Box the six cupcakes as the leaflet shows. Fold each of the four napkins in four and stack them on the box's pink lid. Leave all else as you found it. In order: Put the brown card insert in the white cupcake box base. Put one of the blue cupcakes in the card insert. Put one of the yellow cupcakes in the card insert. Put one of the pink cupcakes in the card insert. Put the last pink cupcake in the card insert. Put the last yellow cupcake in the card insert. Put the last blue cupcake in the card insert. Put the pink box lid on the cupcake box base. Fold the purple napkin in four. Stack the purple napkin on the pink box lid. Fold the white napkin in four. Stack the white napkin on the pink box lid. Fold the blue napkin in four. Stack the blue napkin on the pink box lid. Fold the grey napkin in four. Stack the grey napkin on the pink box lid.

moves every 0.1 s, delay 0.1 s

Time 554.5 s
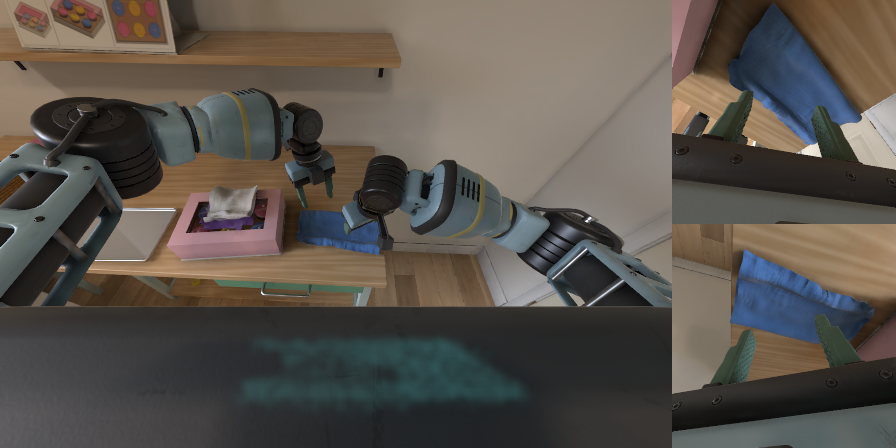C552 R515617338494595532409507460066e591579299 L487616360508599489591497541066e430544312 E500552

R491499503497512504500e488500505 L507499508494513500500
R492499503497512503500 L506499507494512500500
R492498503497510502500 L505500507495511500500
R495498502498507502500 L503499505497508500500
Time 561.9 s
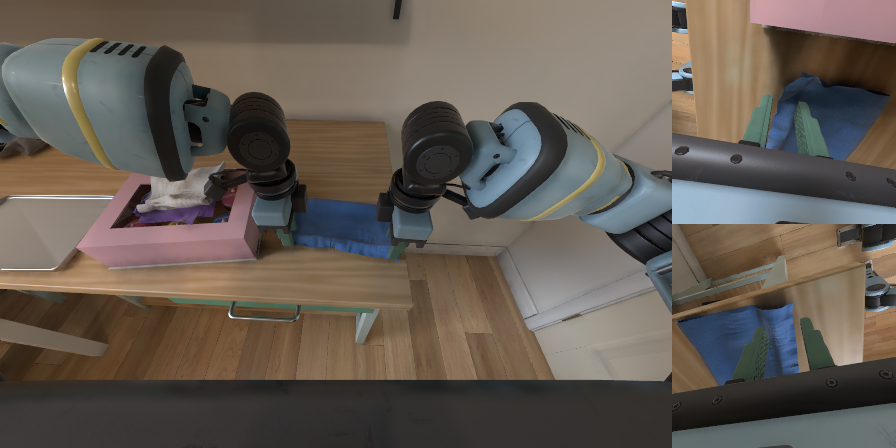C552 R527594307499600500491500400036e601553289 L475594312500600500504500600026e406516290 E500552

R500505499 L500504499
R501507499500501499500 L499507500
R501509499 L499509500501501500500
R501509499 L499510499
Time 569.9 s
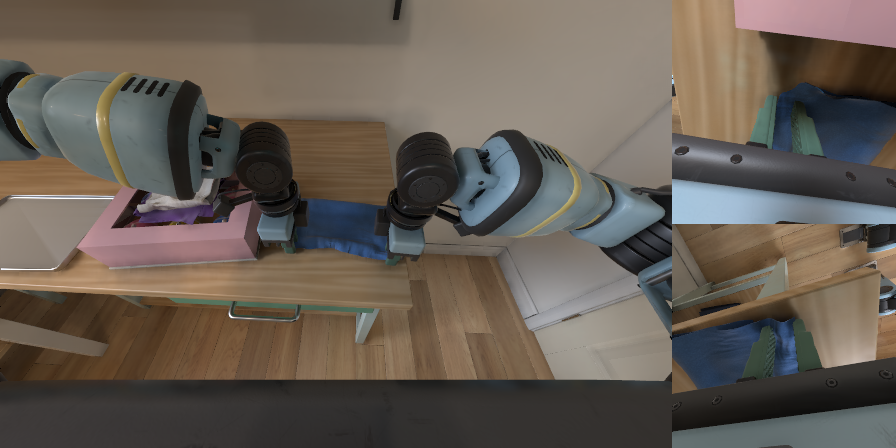C552 R527602306501600501489501401022e602557288 L475602312500600501506499600018e407519291 E500552

hold
L499503500
R500503499
hold
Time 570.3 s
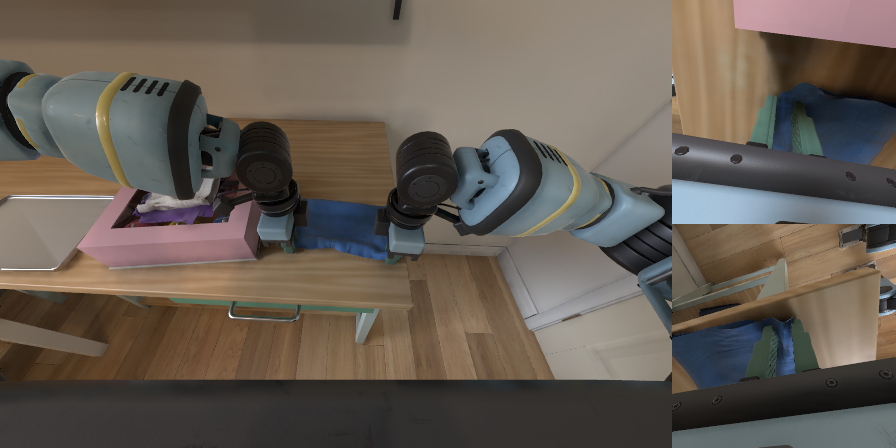C552 R527602306501600500489500401018e601557288 L475602312500600501506499600017e406520291 E500552

hold
hold
hold
R500503500499500501496 L500502499499500500497
hold
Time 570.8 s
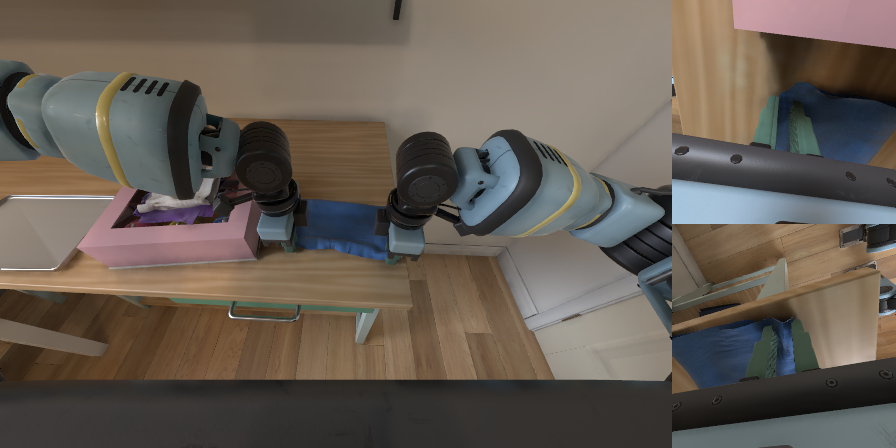C552 R527602306501600500489500401018e602557288 L475602312500600501506499600011e406520291 E500552

R500502499 L500503500
R500503499
R500503499500500500496 L499503499500500500497
hold
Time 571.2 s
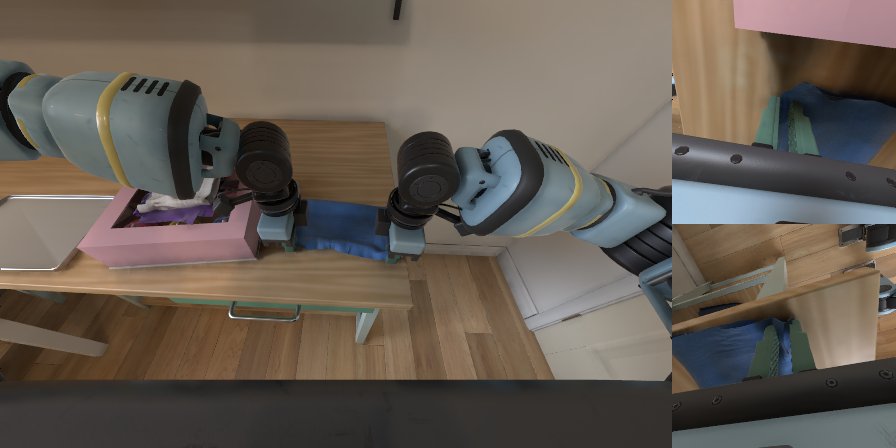C552 R527602306500600500489500401010e602557288 L475602312500600501505499600009e406520291 E500552

L500503500
hold
R500503500499500500497 L499502500499500500497
R500503500499500500506
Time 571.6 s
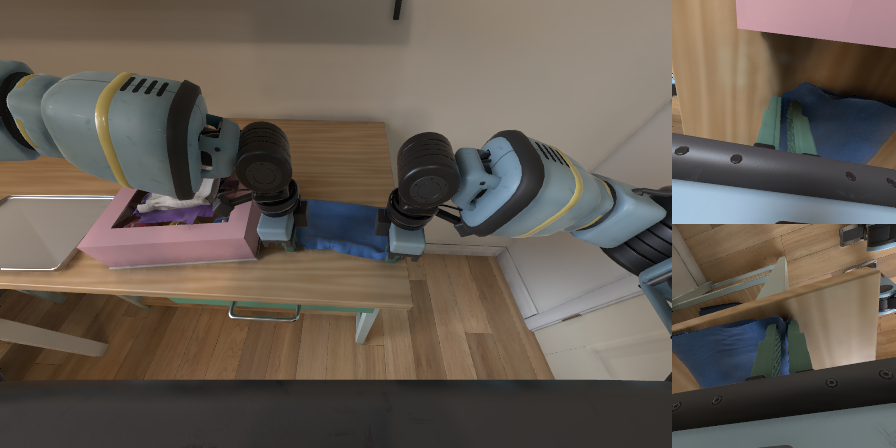C552 R527602306500600500489500401005e602557288 L475602312500600501506499600006e406519291 E500552

R500503500499500500504
hold
R500503500500500500497 L500504500500500500497
L500503500
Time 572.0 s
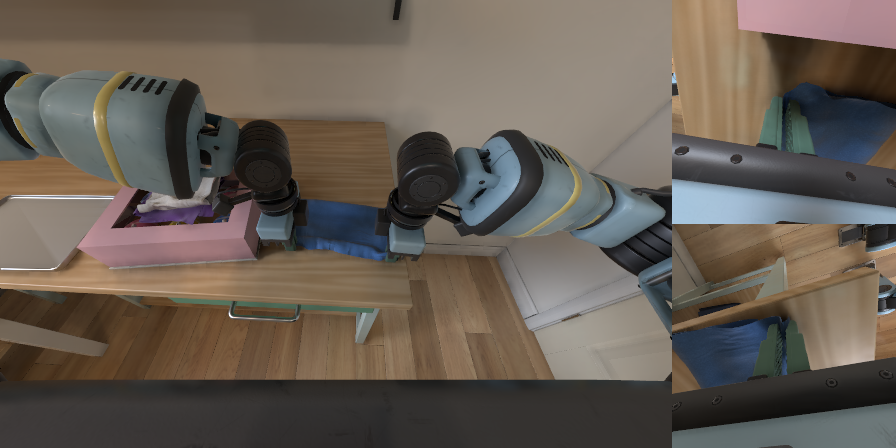C552 R527602306500600500489500401007e602557288 L475601312501600501505499600004e406519291 E500552

L499504500
R500503500499500500505 L499504500
R500502500499500500495
L499503500
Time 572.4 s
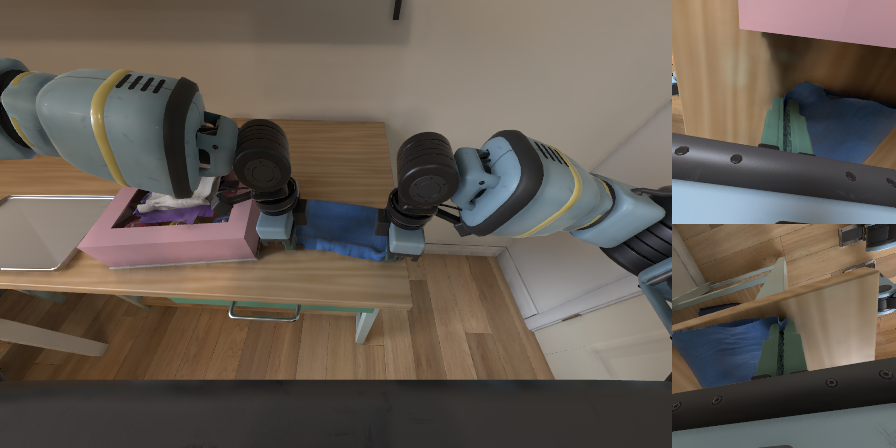C552 R527602306500600500489500401002e602557288 L475601312501600501506499600004e406519291 E500552

R500503501
hold
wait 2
R500501500 L500502500
R500499501 L500500500
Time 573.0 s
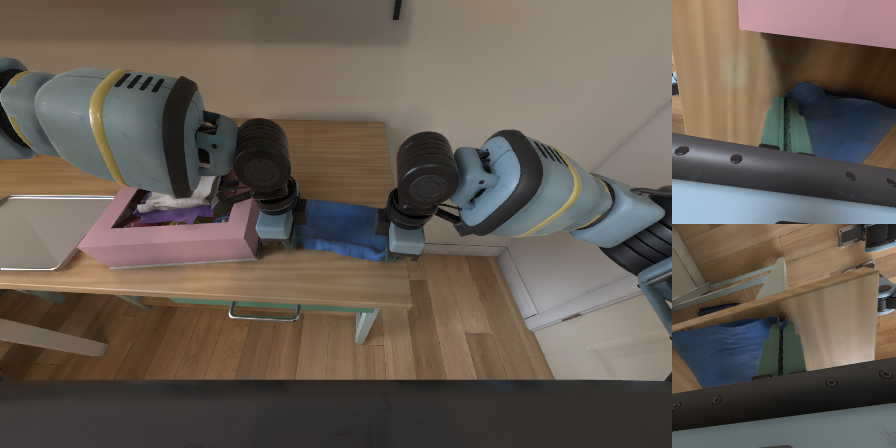C552 R527602306500600500489500401002e602557288 L475601312501600501506499600003e406519291 E500552

R500495503 L500498500
R500493504 L500496501
R501493505 L499495503
R501493507 L500494505
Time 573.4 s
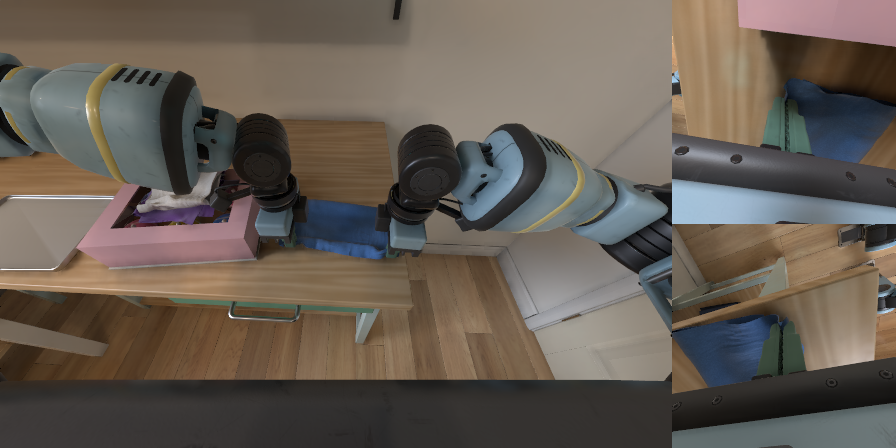C552 R528600307500600500489500401002e601556288 L475599313500600500506500600002e406518291 E500552

R501494508 L500494506
R500495508 L500495506
R500494508 L500495505
R500494507 L501495505
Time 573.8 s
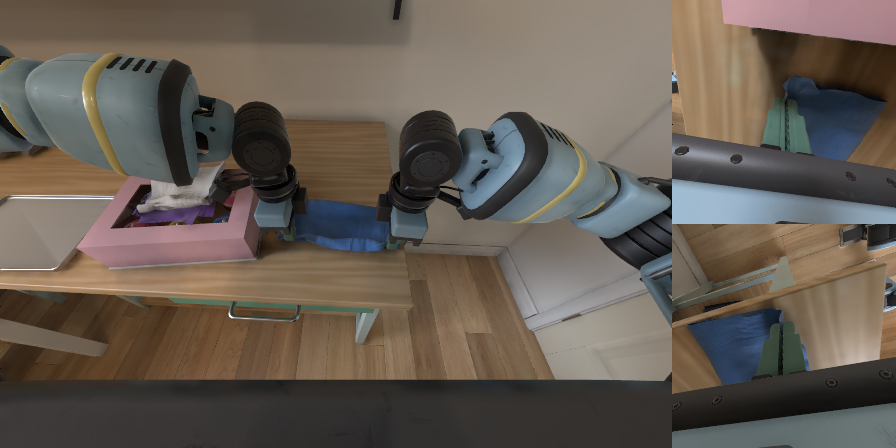C552 R528597311500600499489499401002e601555289 L475597315500600500506500600002e406518291 E500552

R501494507 L501495506
R501495507 L500495506
R501496506 L500496504
R500497504 L500498503
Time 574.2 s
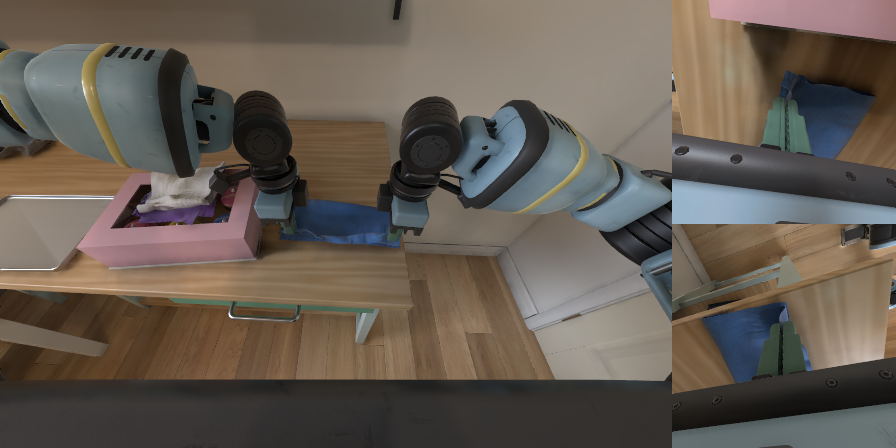C552 R528595314500600499489499401002e600553290 L475594317500600501506499600002e407518291 E500552

R500499502
R500500501
hold
hold
R500499501 L500498501
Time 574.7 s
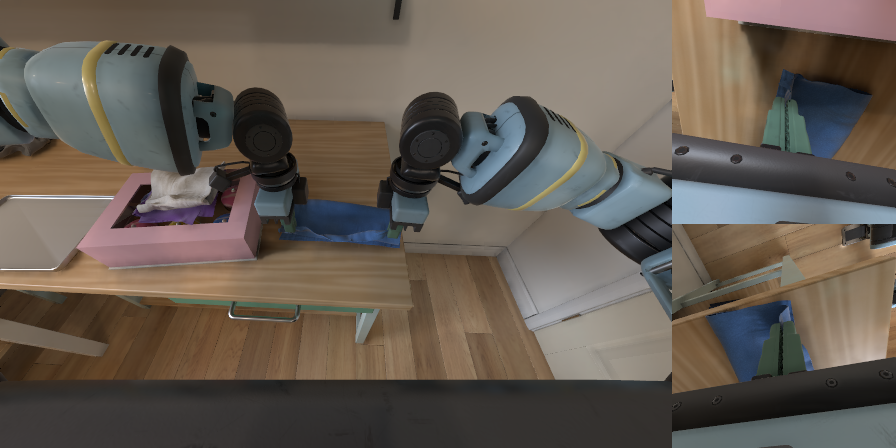C552 R528594314500600500489500401002e600553290 L475594318500600501505499600002e407518291 E500552

R500498503 L500497503
R500496506 L500495506
R501494508 L500494508
R501492510501499500500 L500492511
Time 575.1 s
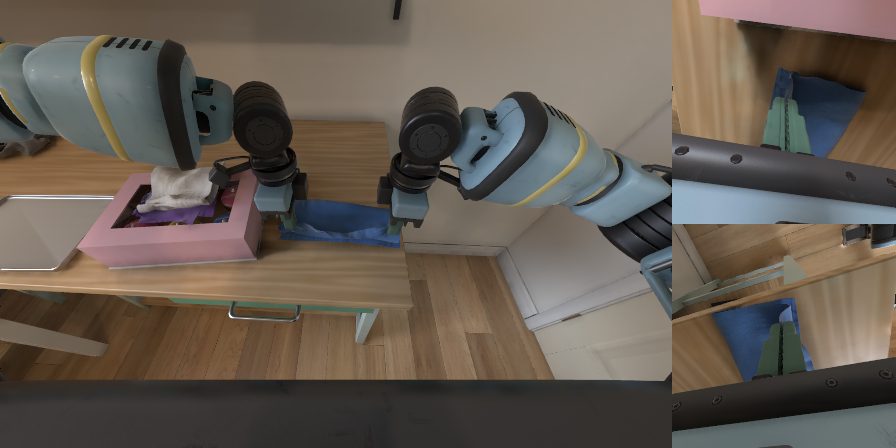C552 R528593317500600499489499401002e599552290 L475592320501600501505499600002e407517291 E500552

R501492511 L500492512
R501492512 L501491512
R500491512 L501491512499501500500e506497501
R500491512e497487503 L500491513e506495501
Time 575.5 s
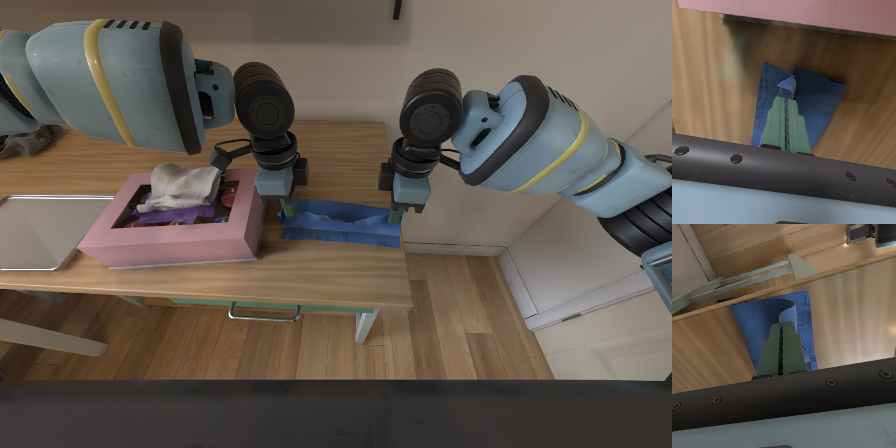C552 R529589322500600500490500401002e598550291 L476588325500600500506500600002e409516291 E500552

R501492512500499500500e499480502 L500491513
R501491512 L500490512
R501492512 L500491512
R501492512 L500491513
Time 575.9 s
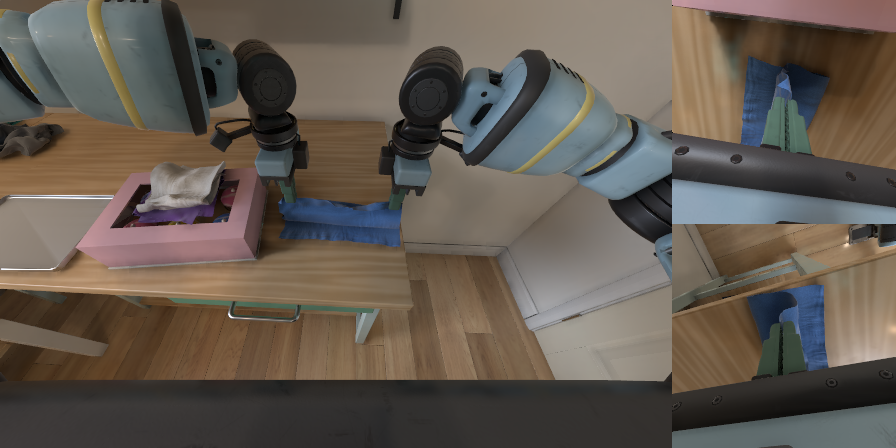C552 R529585327500600500491500400002e596544292 L476584331500600500506500600002e411515292 E500552

R501493512 L500493513
R501493513 L500493513
R501493513501499500500 L501493513
R501493513 L500493514500499500500
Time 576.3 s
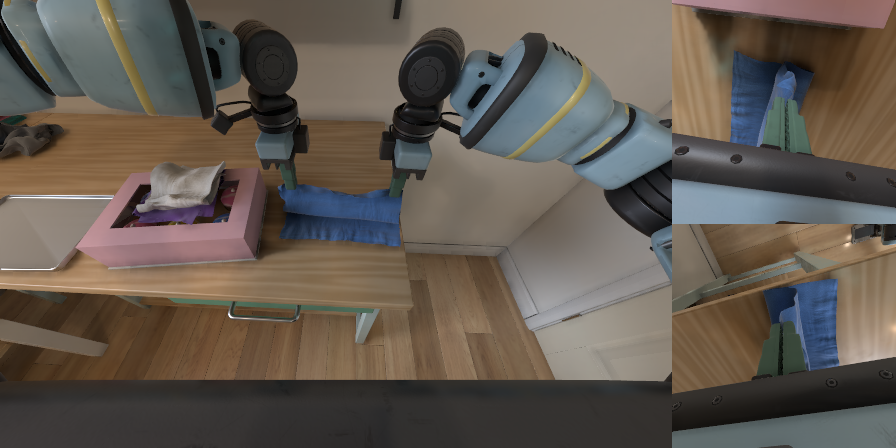C552 R529582333500600500491500400002e594542293 L476581337500600500506500600002e414516292 E500552

R501493513 L500493514
R501494513 L501493513
R501494513500499500500 L500493513
R501494513 L500493514
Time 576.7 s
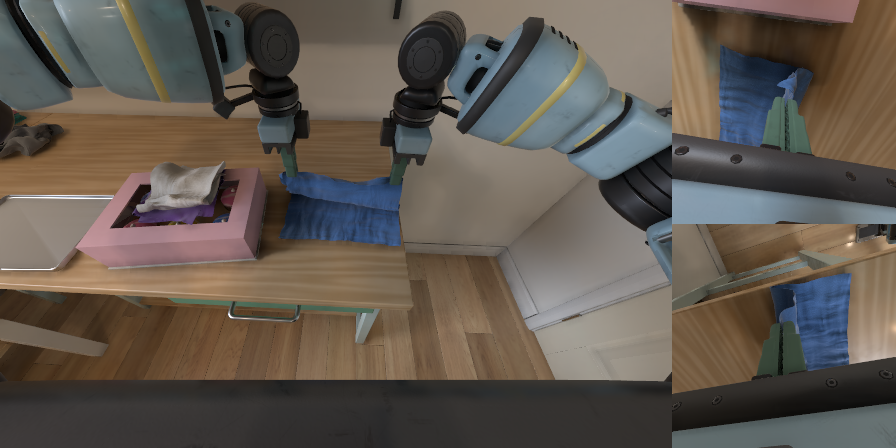C552 R530579338500600500492500400002e591540294 L476577343500600500506500600002e418516294 E500552

R501494513 L501493514500499500500e511499502
R501494512 L501494512e511496501
R501495510 L500494510e508498501
R500497507 L500496507
